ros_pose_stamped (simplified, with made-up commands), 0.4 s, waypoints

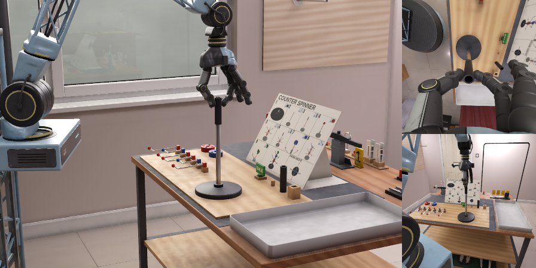R 645 148 326, 2 -2 -100, 93 38 1, 18, tips 0 -22 176, 30 95 177, 0 19 178, -30 95 177. Base. Camera 564 -1870 702, 1 97 -24, 100 -1 -1
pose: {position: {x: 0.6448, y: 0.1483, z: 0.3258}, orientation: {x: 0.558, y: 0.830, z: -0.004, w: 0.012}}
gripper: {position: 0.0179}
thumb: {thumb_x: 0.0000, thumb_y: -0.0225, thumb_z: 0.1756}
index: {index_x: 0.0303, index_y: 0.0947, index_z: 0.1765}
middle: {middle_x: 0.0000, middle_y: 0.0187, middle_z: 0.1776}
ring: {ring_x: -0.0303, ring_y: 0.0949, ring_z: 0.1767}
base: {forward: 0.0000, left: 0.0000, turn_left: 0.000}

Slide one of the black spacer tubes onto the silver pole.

pose: {position: {x: 0.6418, y: 0.1533, z: 0.2250}, orientation: {x: 0.541, y: 0.805, z: -0.132, w: 0.206}}
gripper: {position: 0.0031}
thumb: {thumb_x: 0.0000, thumb_y: -0.0145, thumb_z: 0.1729}
index: {index_x: 0.0303, index_y: 0.0946, index_z: 0.1766}
middle: {middle_x: 0.0000, middle_y: 0.0071, middle_z: 0.1731}
ring: {ring_x: -0.0303, ring_y: 0.0953, ring_z: 0.1761}
